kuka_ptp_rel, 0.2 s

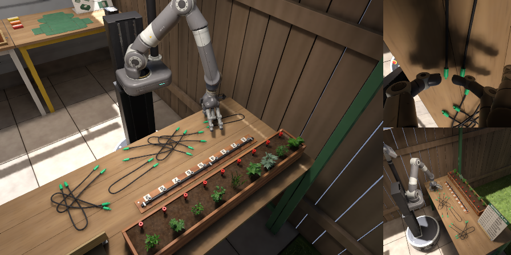R joints -60 36 -16 124 2 26 44, 382 290 856, 7 -8 -99, 98 -18 9, 21, tips 0 -24 158, 30 124 158, 0 20 160, -30 124 158. Torso joints 800. Base. Camera 1258 -405 1873, -59 39 -70, 52 85 4

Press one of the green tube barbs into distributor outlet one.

PTP_REL {A1 0.73, A2 2.03, A3 0.90, A4 -0.09, A5 1.07, A6 -2.47, A7 -0.07}
GRIP(16.9)
SET_thumb({thumb_x 0.0, thumb_y 2.2, thumb_z -0.7})
SET_index({index_x 0.0, index_y -2.1, index_z 1.3})
SET_middle({middle_x 0.0, middle_y -1.2, middle_z 0.3})
SET_ring({ring_x 0.0, ring_y -2.1, ring_z 1.3})
